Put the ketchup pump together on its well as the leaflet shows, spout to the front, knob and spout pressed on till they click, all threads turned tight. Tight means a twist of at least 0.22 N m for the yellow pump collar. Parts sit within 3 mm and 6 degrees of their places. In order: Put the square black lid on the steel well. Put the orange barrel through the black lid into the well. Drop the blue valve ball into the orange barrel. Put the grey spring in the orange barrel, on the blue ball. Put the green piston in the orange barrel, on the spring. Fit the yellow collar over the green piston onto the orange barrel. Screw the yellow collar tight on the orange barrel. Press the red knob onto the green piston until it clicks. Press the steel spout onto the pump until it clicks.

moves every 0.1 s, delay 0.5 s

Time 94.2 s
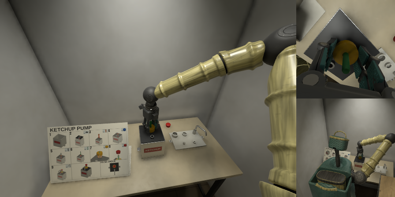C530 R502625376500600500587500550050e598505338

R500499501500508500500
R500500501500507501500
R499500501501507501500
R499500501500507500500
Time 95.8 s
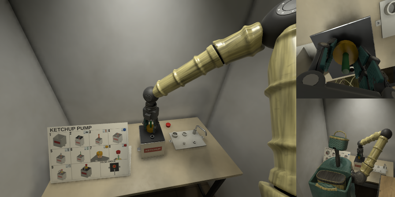C530 R502625376500600499590500457050e586494332

R499500500500504500500
hold
hold
R500500500500500500500
hold
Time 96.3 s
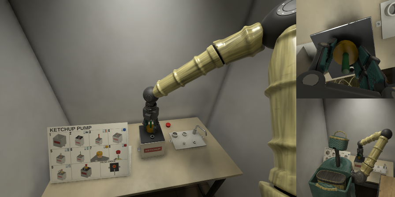C530 R502625376500600499590500457050e586493332

hold
R499500500
R499500500500500500516
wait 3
R500495500
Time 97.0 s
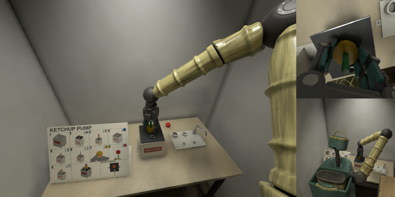C530 R502625376500600499589500455050e586493332

R500482501501500499500
R504474506502498499500
R511480516503494499500
R519494526504490498500
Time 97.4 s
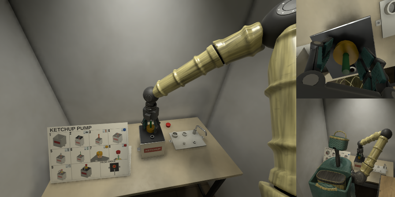C530 R502625376500600499589500455066e586493332

R525508535505486498500
R526516538507484498500
R525519535508483498500
R523520533508482498500
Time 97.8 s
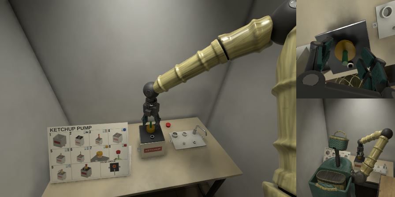C530 R504618378501600501591500458066e588491329

R521521531508482499500
R521522530509483500500
R521522529509483500500
R520523529508483501500
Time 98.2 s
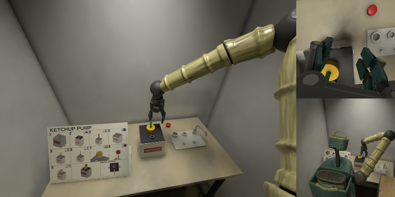C530 R514621393502599510598500478066e595496331

R520525529508482501500
R521527530508482502500
R521529531508483502500
R519529529507486502500
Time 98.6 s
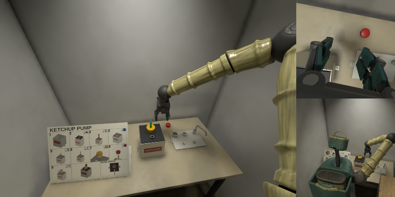C530 R524631407499598522600500504066e601503334

R514526522505489502500
R509519514504492502500
R505511508503496502500
R502507503502498501500
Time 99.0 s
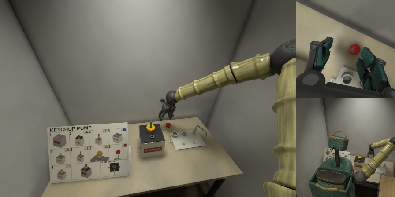C530 R533642420490595531595500531066e610514337

R500503501501499500500
R499502500
hold
hold
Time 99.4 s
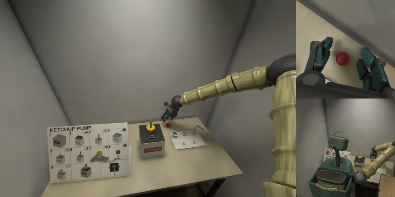C530 R539652428483592535590500544066e617526340

hold
R501513497
R502526495
R501527496
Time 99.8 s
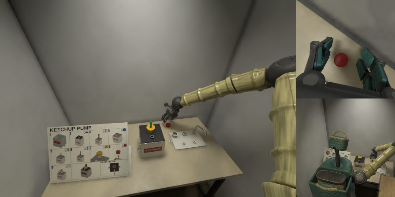C530 R540654429482591536589500546066e618528340

R500518498
R500510498
R500504499
hold
hold
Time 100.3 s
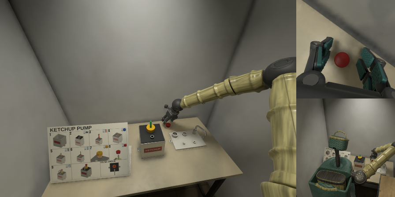C530 R540660428482592536589500546066e617530342

R499500500
hold
R500499500500500500460
R500499500500500500460
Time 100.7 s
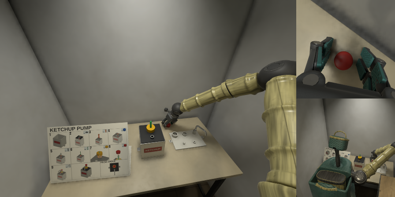C530 R540665427482591536589500546066e615532344

R500499500500500500460
R499500500500500500460
R499500500500501500490
R500500500500500500490
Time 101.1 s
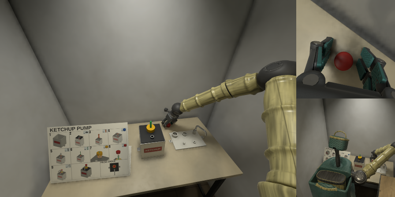C530 R540666427482591536589500546066e615532344

R500497499500500500490
R499482498
R496465495
R491454487
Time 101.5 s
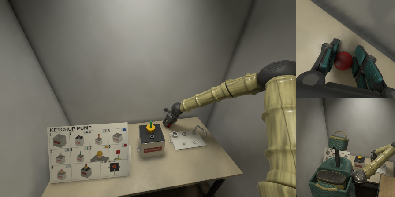C530 R540665427482592536589500545039e615532344

R488452480
R485454475e503470479
R483457472e501470480
R481459469
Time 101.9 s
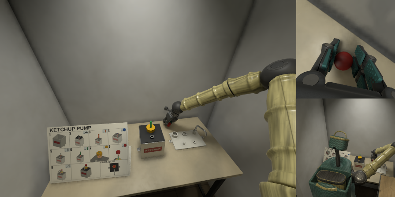C531 R540660427482591536589500545039e616531342

R480460468
R479462466
R478463465
R477465464
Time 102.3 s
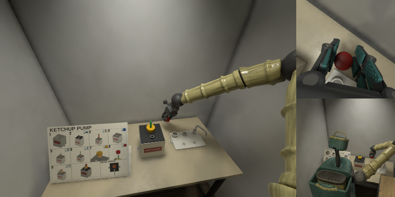C530 R535640418482591537589500545039e619519334

R477467463
R476468462
R476470461
R475474460
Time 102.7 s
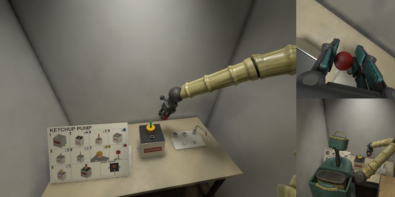C530 R526623404482591537589500545039e619507325

R476479462
R480489469
R485498477
R491504487
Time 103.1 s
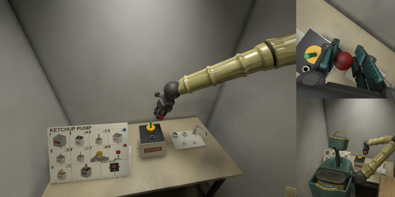C530 R516608388482591537589500545039e617496316

R495506494
R498505498
hold
R500501499
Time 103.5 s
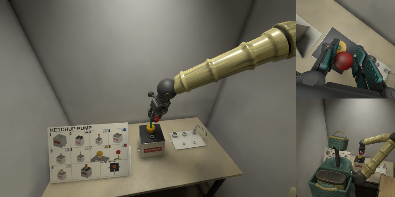C530 R507601373482591536589499545039e613488310

hold
hold
hold
R495500509
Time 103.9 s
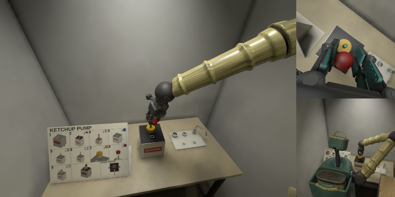C530 R505603371482592536589500545039e610486311

R490501518
R489503519
R491504516
R495503509
R498504503
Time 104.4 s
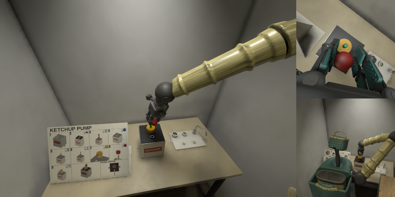C530 R505603371482592536589500545039e610487311

R499507501
R499509500
R500508500
R500507499
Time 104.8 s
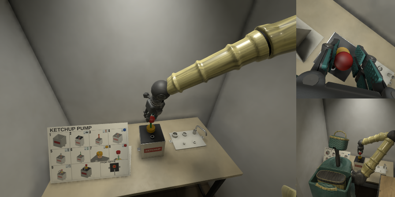C530 R501604378482592536589500545039e605488316

R500507499
R499507500
R499506500
R500507500
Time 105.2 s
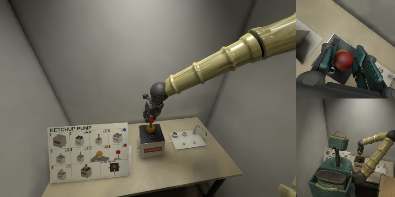C530 R501607379482592536589500545039e603488318

R500509500
R500510500
R500510500
hold
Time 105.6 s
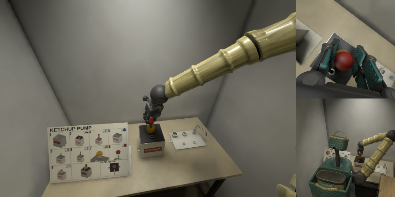C530 R501610379482591536589500545039e602489319

R500506501
R500502501
R499500501
R499498500
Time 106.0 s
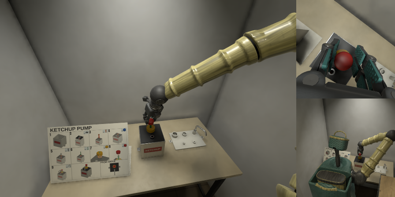C530 R500610379482591536589499545039e602489320

hold
R500498500
hold
hold
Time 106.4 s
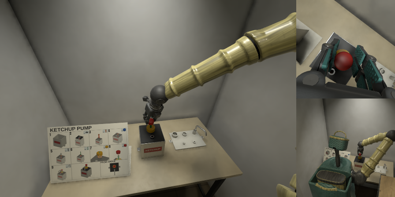C530 R501610379482592536589500545039e602489319

R499500500500500500529
hold
hold
hold
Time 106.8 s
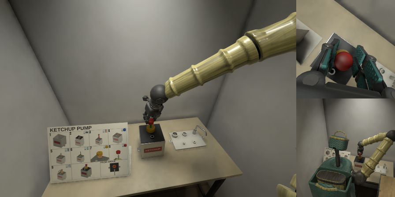C530 R501610379482592536589500545039e602489319

R500497499
R501486497
R504475496
R514475499499502500500
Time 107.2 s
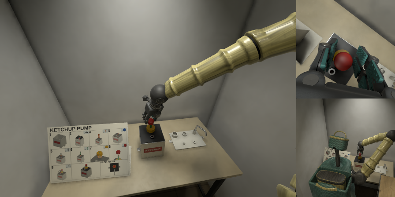C530 R501610379482592536589500545057e602489319

R527484504499503500500
R539498509499504499500
R548508511498504499500
R551514512498505499500
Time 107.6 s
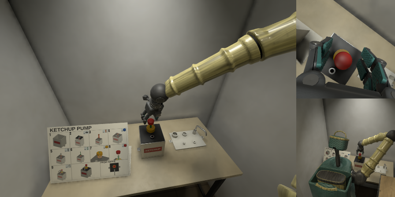C531 R501607379482592536589500545068e604488318

R551517513498506499500
R549519513498506499500
R548521513498507498500
R549522513498507498500
